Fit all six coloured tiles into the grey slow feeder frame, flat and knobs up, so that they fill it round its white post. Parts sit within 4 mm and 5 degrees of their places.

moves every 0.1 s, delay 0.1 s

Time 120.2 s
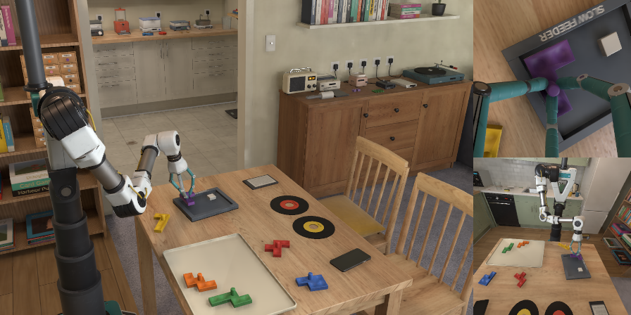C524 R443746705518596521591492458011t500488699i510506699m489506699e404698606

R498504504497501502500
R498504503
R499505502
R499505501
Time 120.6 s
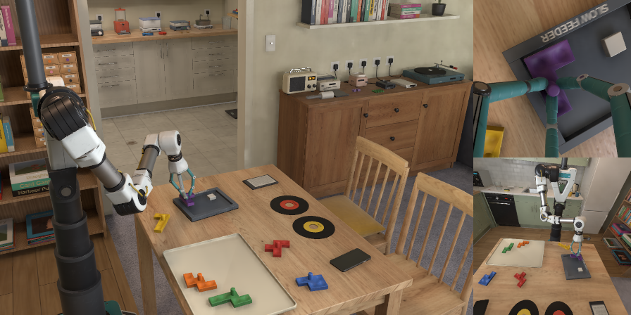C524 R443747706516597519590493458011t500488699i510506699m489506699e405698608

R499506500
R499506500
R499506500
R498505501
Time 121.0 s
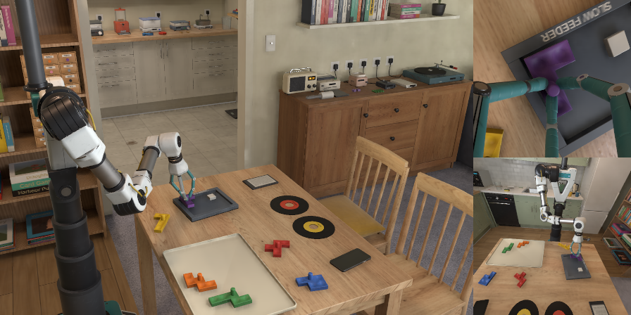C524 R443749706516597518590493458011t500488699i510506699m489506699e404698608

R496506501
R495506502
R495506501
R496506501
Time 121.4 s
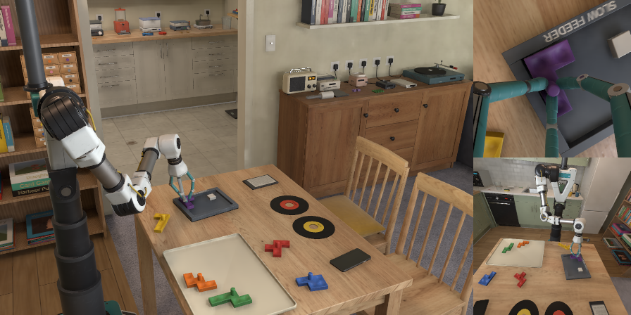C524 R442751707516597519590493458011t500488699i510506699m489506699e404698608

R497506501
R498505501i490494496
hold
hold
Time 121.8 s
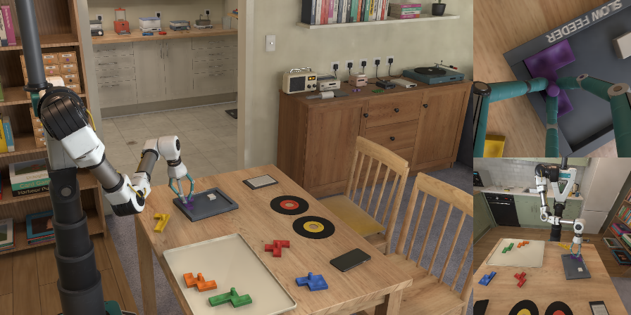C524 R442753707516597519590493458011t500488699i510506699m489506699e403698608

R499500500t500506498i492495497m508495497
R499499500t500502499i497498499m503498499
R499496500t500499500i501500500m499500500
R499492500t500499500i501501500m499501500
R499484501t500499500i501501500m498501500e506497502
R499476499500499500500t500498500i502501500m498501500
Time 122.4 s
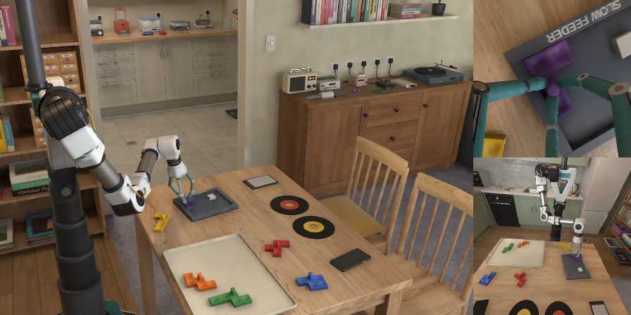C524 R442752707516597519590493458015t500486699i512507699m488507699e403698608

R500467492500496500500t500495500i505503500m496502500
R503461481500493500500i505503500
R507463463500490499500t500496500m497502500
R510470445500487499500e517506455
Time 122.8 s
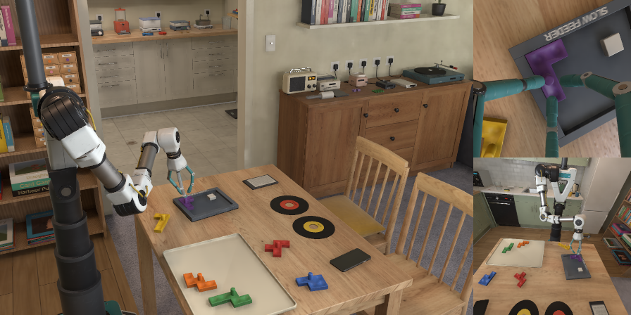C524 R442741704516597520592493461024t500482699i516509699m484509699e405698606

R512481431500484499500e518507438
R513489424500481499500e517504427
R514496421500479498500e514500421
R515499421500478498500e512495418
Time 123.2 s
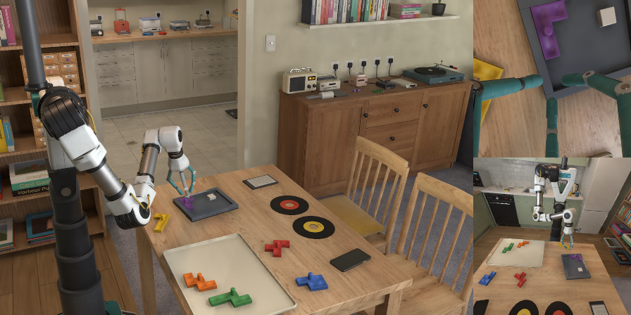C524 R446733683513596523597492478027t500480699i517510699m483510699e411700587

R514500422500478498500e510488415
R514500422500477498500
R514500422500476498500
R514500421500476499500
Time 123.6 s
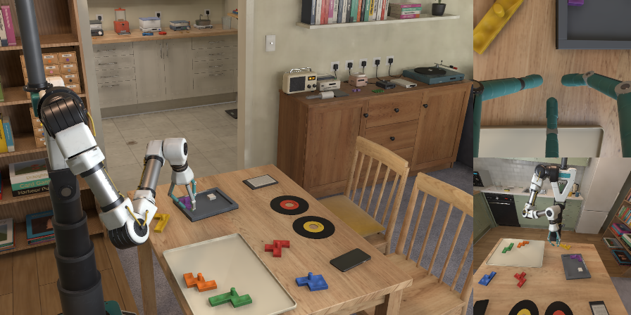C524 R451733655509596527599489505027t500480699i517510699m483510699e414697556

R515500421500476499500
R515500422501477499500
R515499422501477498500
R514499422501478499500
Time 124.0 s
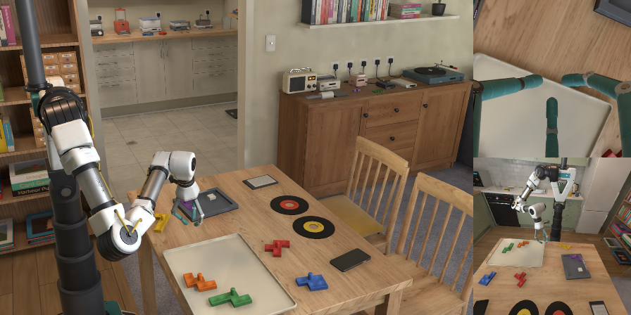C524 R456733627503595530593487533027t500480699i517510699m482510699e414684526

R514499423501479499500
R514501424501480499500
R514502429501483499500e492432454
R512503436501486499500
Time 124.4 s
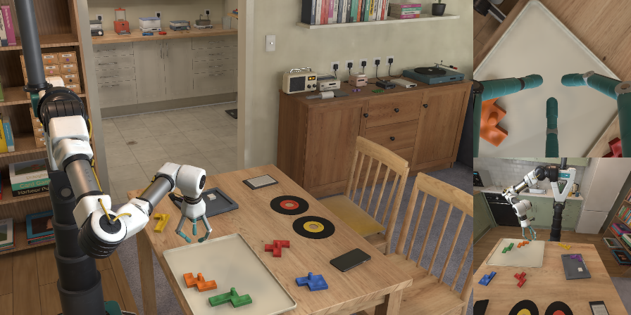C524 R461733599496595531582485556027t500480699i517510699m482510699e411660502

R510506447500489499500
R508508458500491499500
R505511472500494500500
R502512483500496500500
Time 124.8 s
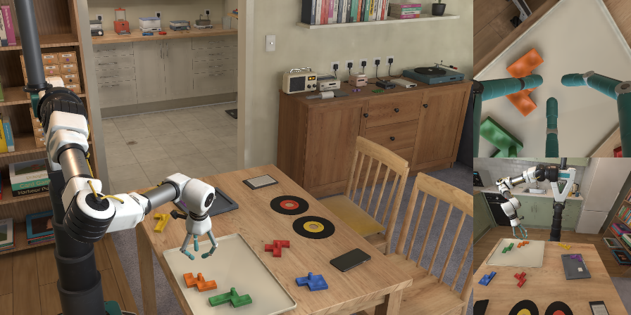C524 R465735579493595532572483567027t500480699i517510699m482510699e409642492

R500509493
hold
hold
hold
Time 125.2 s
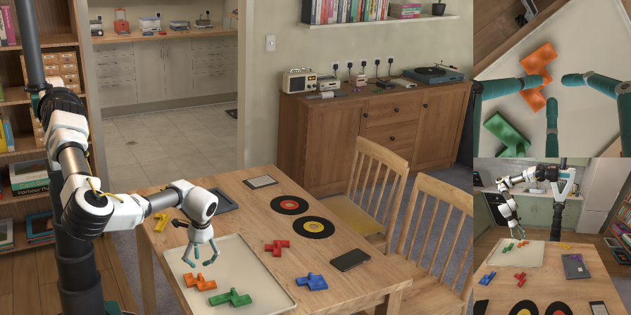C524 R466738575491594532569483570027t500480699i517510699m482510699e409640491

R500508501
R501515502499501499500
R501524503
R500527503
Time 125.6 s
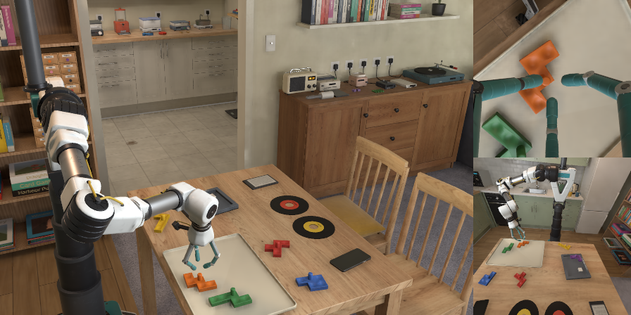C524 R466741575492595531570483570027t500480699i517510699m482510699e409643492

R499528502
R499525501
R499519500
R499513501
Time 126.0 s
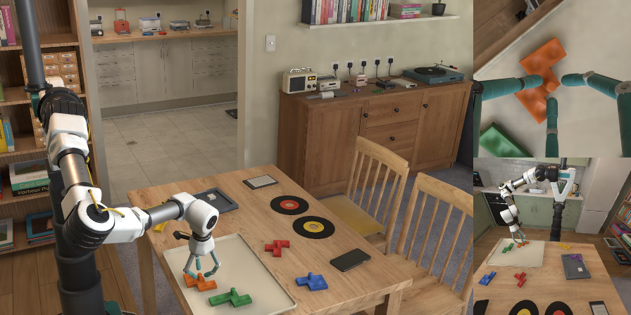C524 R466751575492595531570483569027t500480699i517510699m482510699e407651495

R499507500
hold
hold
hold
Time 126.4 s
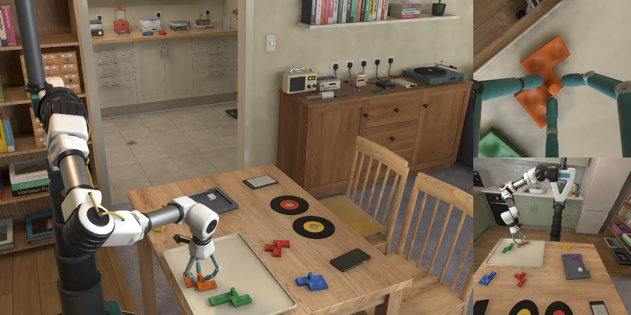C524 R467753575492595531570483569027t500480699i517510699m482510699e407654496

R499500501t500501500i498499500m502499500
Rt500504500i496497500m503498500
Rm503498500
Rt500503500i496498500m503498500
Rt500504500i496498500m503498500
Rt500503501i496498500m503498501
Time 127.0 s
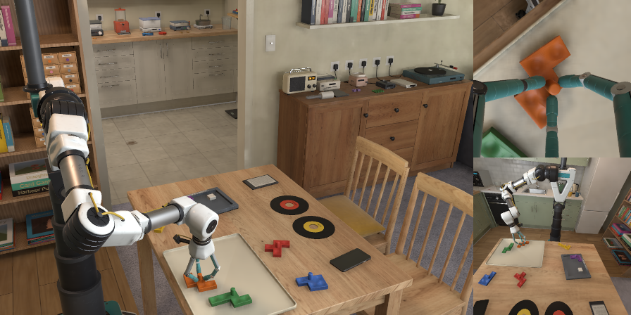C524 R467753575492595531570483569019t500484699i513508699m486508699e407654496

Rt500504501i496497500m503498501
Rt500498500i500500499m504498500
R498500501t500502499i498499499m502499499
R498499501t500508498i491495497m508496497
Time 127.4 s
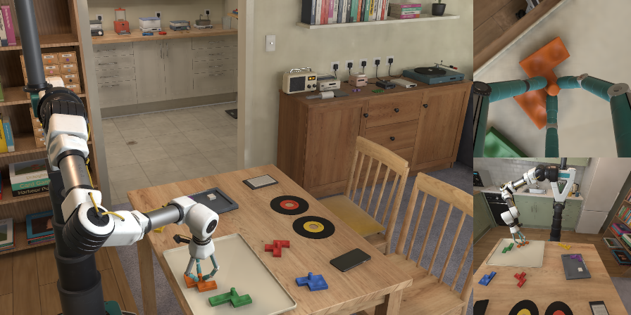C524 R467753575492595531570483569015t500485700i512507700m489506700e407654496

R498498501t500512497i486492495m513493495
R499494501m513492495
R499491501
R499486500
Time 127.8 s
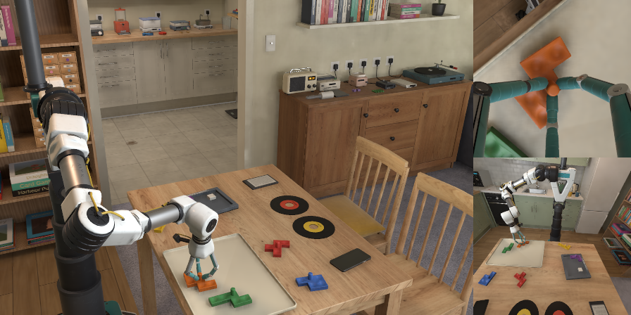C524 R466752575492595531570483569011t500487700i510506699m490506700e407653496

R499483500
R499480500
R499481501t500511496i486491494m515492494
R499484501t500513495i484490493m516491493
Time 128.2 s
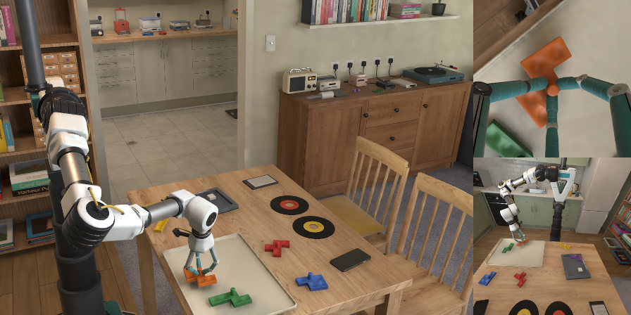C524 R466746575493595531570483569011t500487700i510506699m490506700e408649494

R499487501t500514495i482489492m518490492
Rm518489492
R499496500
hold
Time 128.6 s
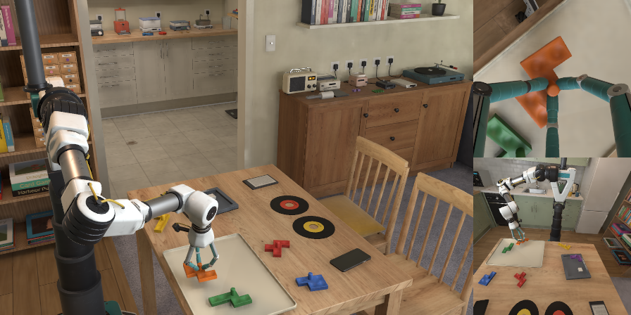C524 R467742575493595531570483569011t500488699i510506699m490506699e409645493

hold
hold
R498492506500501500500
R498486512500502500500
R497483526500505500500
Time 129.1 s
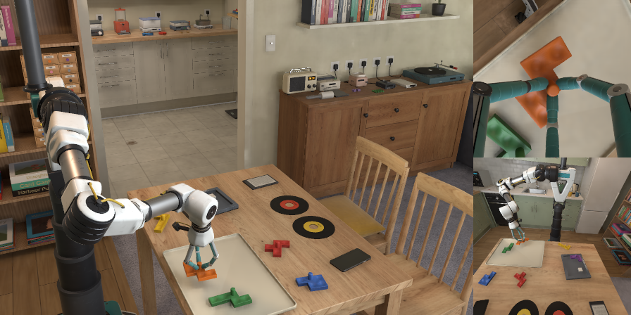C524 R466741576493595531570483569011t500488699i510506699m490506699e409644493

R495486539500508500500
R494490554500512500500e503545523
R493493565499515499500e504558534
R492496574499519499500
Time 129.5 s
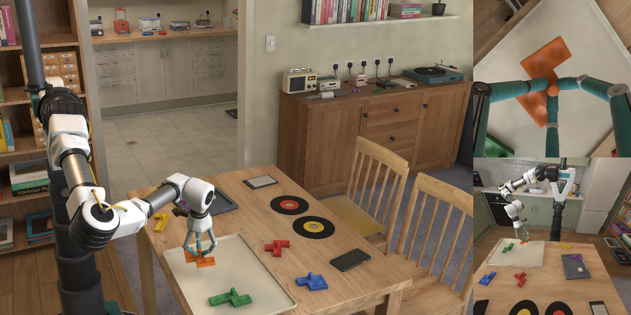C524 R465737590496595531577484561010t500488699i509506699m490506699e410652496

R491497579499521499500
R491498581499523500500
R491499581499524500500
R491499581499525500500
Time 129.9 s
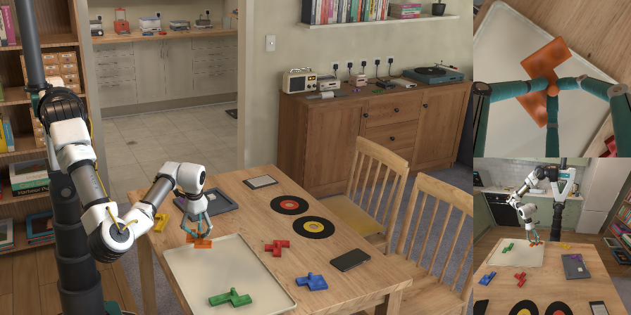C524 R463736617504596529590484540010t500488699i509506699m490506699e413675515

R490499581498526500500
R490499582498527500500
R490499582499527500500
R491499581499526499500
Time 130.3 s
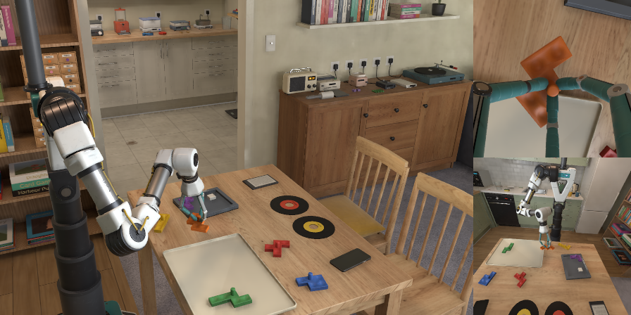C524 R461736645511596525598486510010t500488699i509506699m490506699e416693545

R491499581499526500500
R491499581499525500500
R491499581499524500500
R491499580499523500500i482490492m517489492e493491584
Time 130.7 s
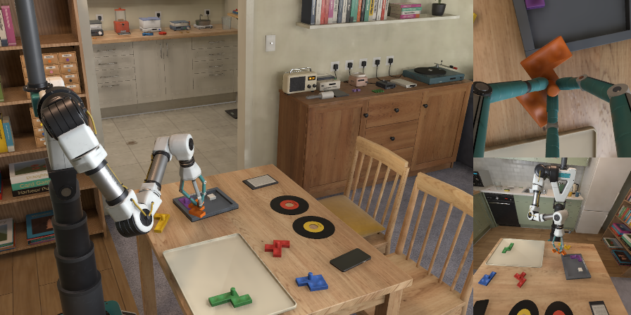C524 R459736673518597518597486479010t500488699i509506699m490506699e414699578

R491499579499521500500e494484580
R492501573500518500500e494480572
R492503566500515500500e493478562
R494507554501511500500
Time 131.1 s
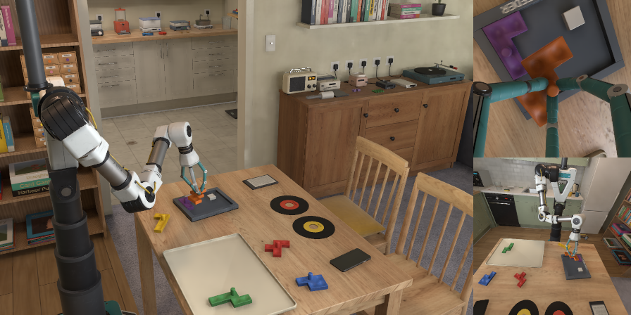C524 R457736700520597512589487456010t500488699i509507699m490506699e412695608

R495510542501508499500
R497513526501505499500
R498513514
hold
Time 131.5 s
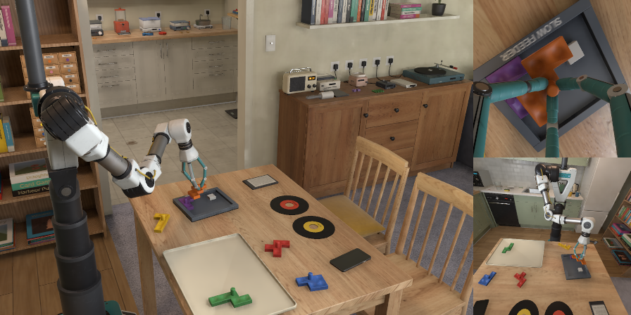C524 R456740714522597510584486447010t500488699i509507699m490506699e410688623

Rt499509497i488493495m511492495
R498501500t499510496i486492494m513491494
Rt499512496i484491494m516490493
Rt499514495i483490493m518489492
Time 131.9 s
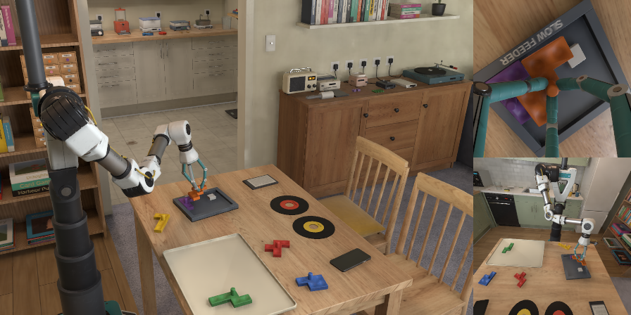C524 R456742715522597510584486447011t500488699i509507699m489506699e409688623

R499500500500500501500t499514495
R500502500498498503500
R500504501497496505500t499513495
R500505501
R499505501499498503500
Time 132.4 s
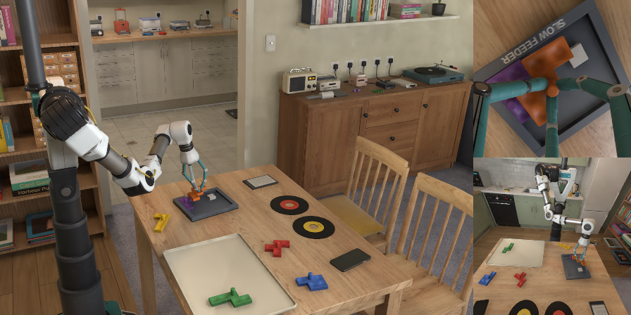C524 R456743714519598509585488449010t500488699i508507699m489506699e410687624

R499506500
R499506500
R499506500
R499506500
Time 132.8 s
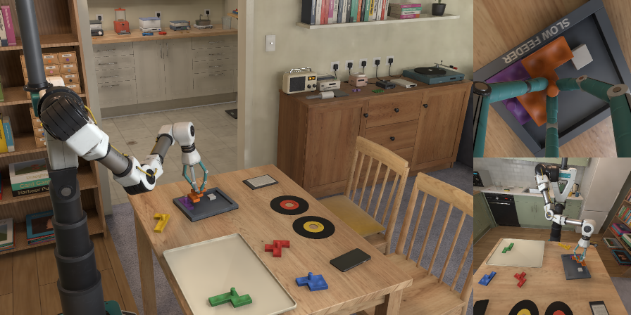C524 R456745715516598508586490451010t500488699i508507699m489506699e410686625

R499506500
R499506500
R499506500t499513496i484489493m518490493
R499506500
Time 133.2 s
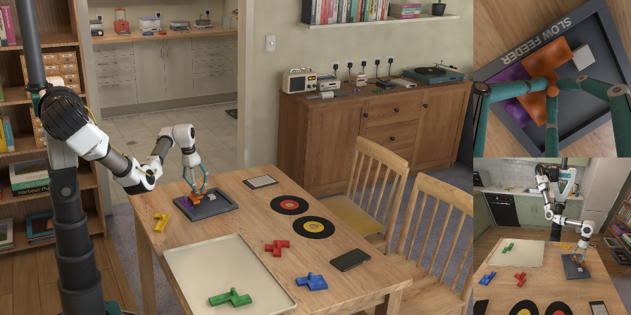C524 R456747715516598508586490451010t500488699i508507699m490506699e410687625

R499506500
R499506500
R498506500
R498506500t499514495m519490492
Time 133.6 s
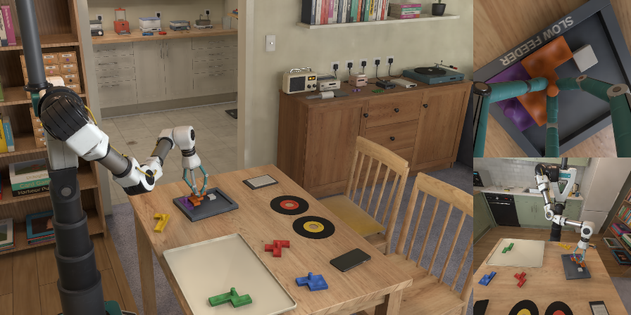C524 R456749715516598508586490451010t500488699i509506699m490506700e409687625

R498506501
R498506501
R498506501
R498506501t499513495i484489493m518490492
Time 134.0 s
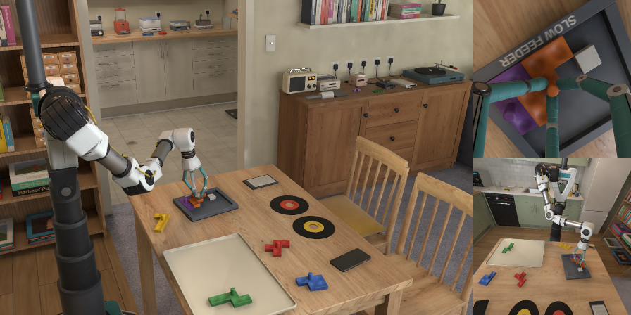C524 R455751715516598508586490451010t500488699i509506699m490506699e409687625

hold
R499502500
hold
hold
Rt499507498i492494497m509495497
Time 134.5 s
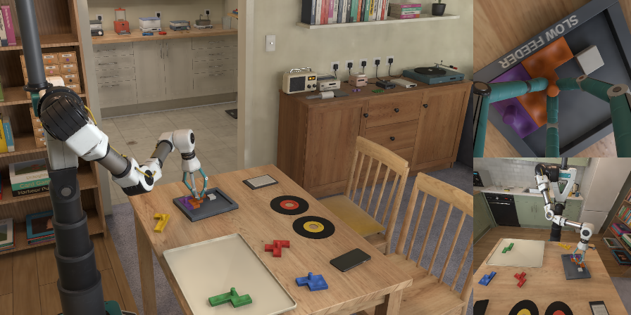C524 R455752715516598508586490451010t500488699i509507699m490506699e409687625

R499499500t500501500i499500500m500500501
R499497500t500499500i501500500m499501500
R499493500t500498500i501501500m499501500
R499485500t500498499i502501499m499501499
R500476499500501500500t500498500m498501500e506497500
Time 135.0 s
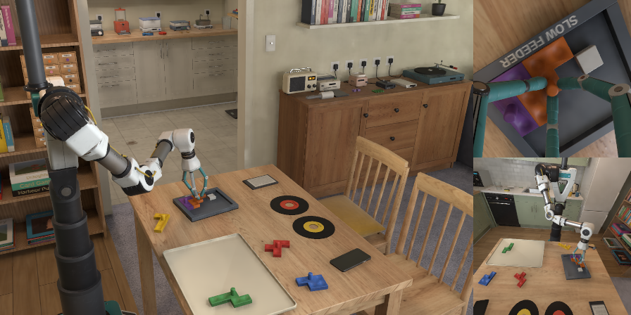C524 R455751715516598508586490451015t500486699i511508700m488508700e409687625

R505467493501503499500t500495500i506503500m494503500e509498496
R512463484501505499500i506502501
R522466470501507499500
R532473457501509499500
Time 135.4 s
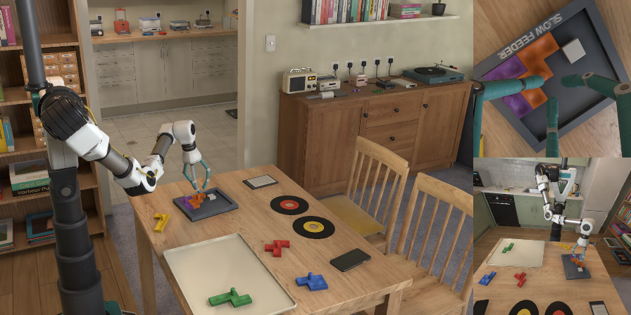C524 R458740711517598509584490447026t500481699i516510699m483510700e411687623

R540483447501511499500t500499501
R545490441501513499500e516509464
R546496439501514498500e516509462
R547498438501515498500e515507462
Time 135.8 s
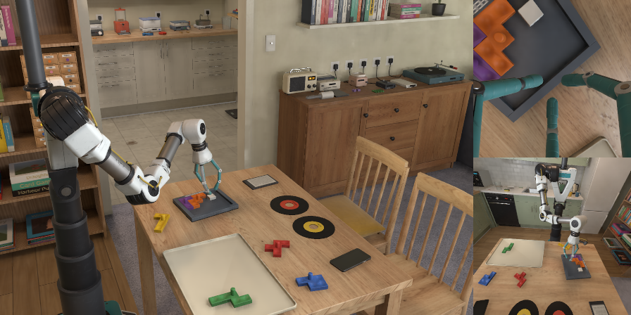C524 R472734693520598508576490436028t500479700i517510700m482511700e415690613

R546500438501516498500e512506464
R546500439501516498500e511504466
R546500439501516497500e511503467
R546499439502517497500e511501469
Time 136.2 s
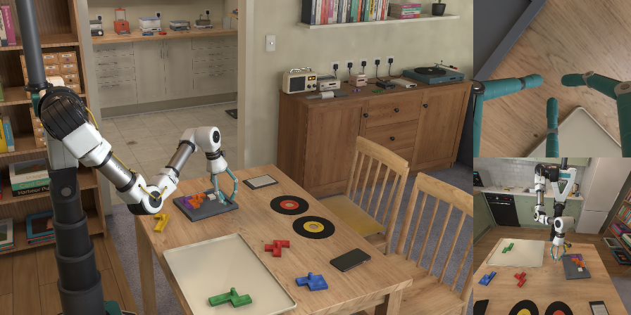C524 R489734671523597506563490423028t500479700i517510700m482511700e420693599

R546500439502517497500e511500470
R546500439502517497500e511498472
R546500439501517497500e512497474
R546500439501518497500e512495475
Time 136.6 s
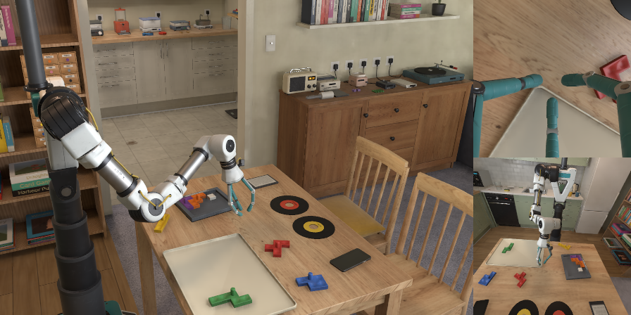C524 R506734649527596504545491411028t500479700i517510700m482511700e423693589

R546500439502517497500e513493476
R546500439502517497500e514491478
R546499439502517496500e515490479
R546499439501516496500e517488481
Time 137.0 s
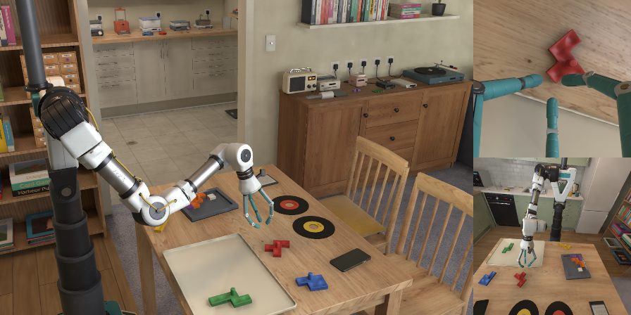C524 R523734627530595500525492404028t500479700i517510700m482511700e427691580

R546499440501516496500e518486482
R546499440501515497500
R546500440501514497500
R545500441501513497500
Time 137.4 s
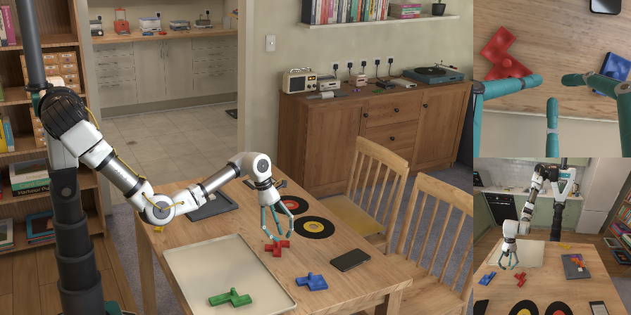C524 R540734605533594495506493400028t500479700i517510700m482511700e434687574

R541502444501511497500
R537503450501510497500
R531506459500508497500e519480492
R524508468500506498500
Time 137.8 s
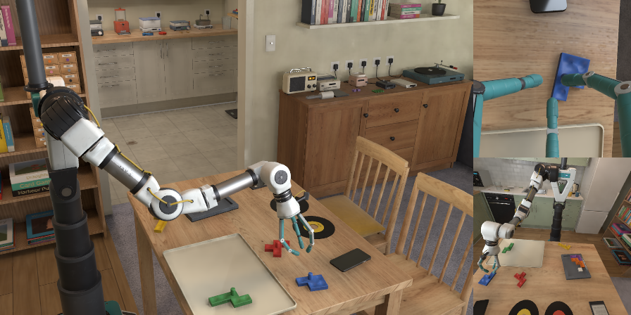C524 R555735585534594492492495400028t500479700i517510700m482511700e441680571

R515510478
R508510487500502499500
R503508494
hold
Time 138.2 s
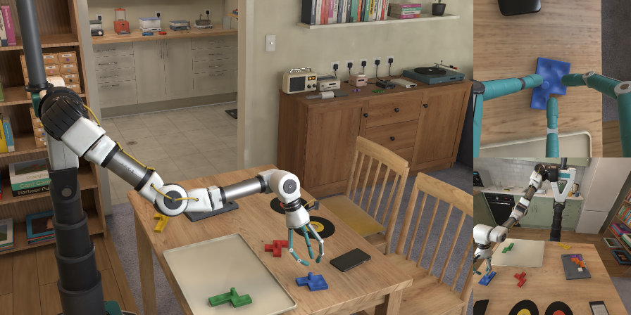C524 R561739578535593491488495401028t500479700i517510700m482511700e445675569

hold
R498499501
hold
R498501501
R496510501
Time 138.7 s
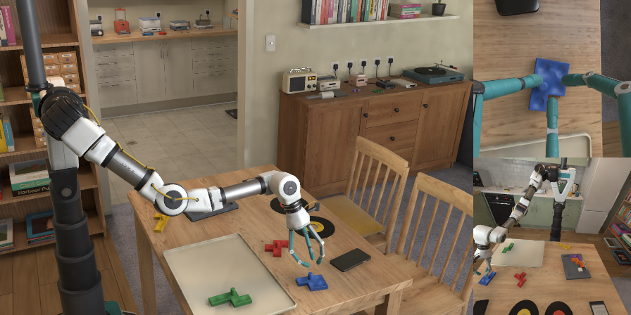C524 R561739577535593490487495401028t500479700i517510700m482511700e445675569

R495520501
R495529501
R496533501
R497529501
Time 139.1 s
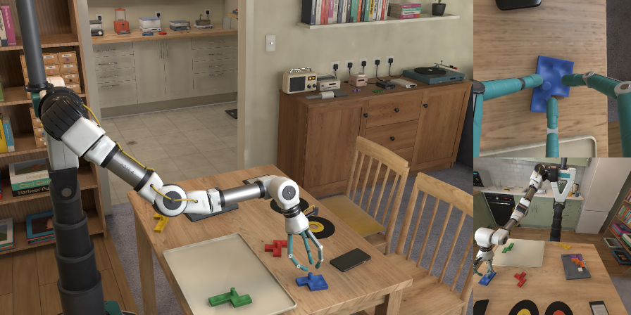C524 R561745578535593490487495401028t500479700i517510700m482511700e444676570

R497521501
R498511500501500499500
hold
hold
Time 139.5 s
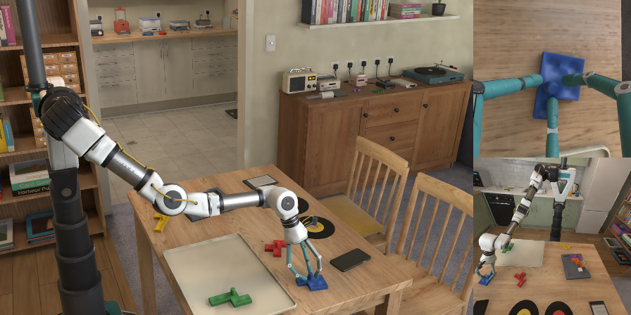C524 R560754578535593491487495401028t500479700i517510700m482511700e444677572

hold
Rt500504500i497498500m503498500
Rt500506500i495497500m505497500
Rt500506500
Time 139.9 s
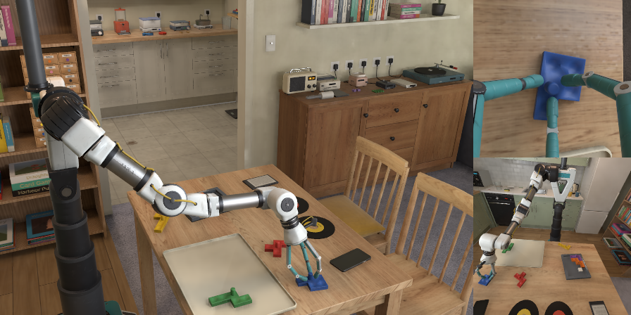C524 R560754578536593491487496401024t500482700i516509700m484510700e444677572

Rt500506500i495497500m505497500
Rt500506500i495497500m505497500
Rt500501500i495497500m501499500
Rt500505498i494496497m507496497
Rt500511495i488492494m513492494
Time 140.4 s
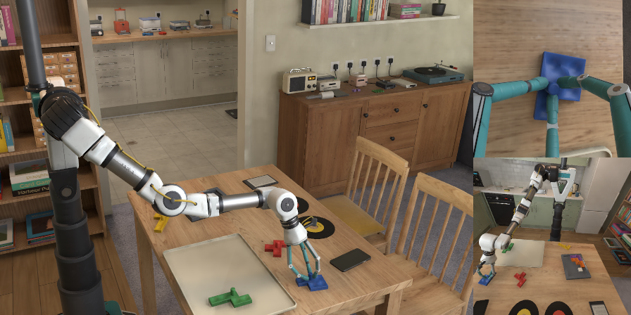C524 R560754578536593491487496401014t500487700i511507701m488507700e444677572

Rt500513495i485491493m516491493
hold
R498497501i485491493
R498494501t500512496i484491493m515490494
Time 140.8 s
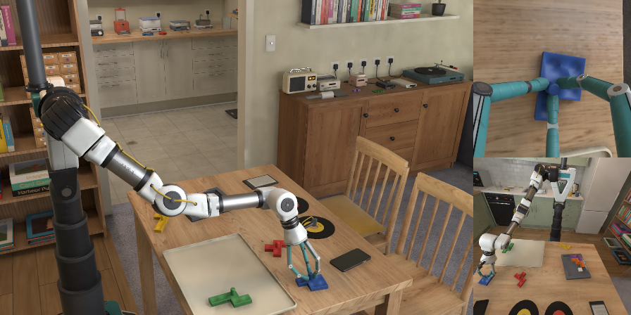C524 R560754578535593491487496401011t500489699i510506700m489507699e444677572

R498490500
R499485500m516490493
R498482500t500513495i484491493
R499480501m517489493
